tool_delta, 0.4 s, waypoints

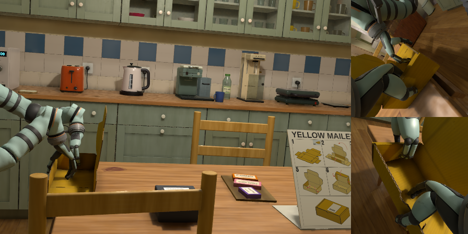R -381 434 1435, -30 94 -14, 84 33 42, 54, tips 13 7 104, 18 73 105, 4 74 105. L -348 429 1577, 20 98 -2, -17 5 98, 3, tips 14 -32 104, 15 -47 105, 4 -48 105. Base. Camera 460, 1 14 99, 100 -8 0

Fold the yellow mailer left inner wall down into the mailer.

R498501513505499500499t499502500i500503501m500501500 L501500512489500502497t502474487i501517492m500511494
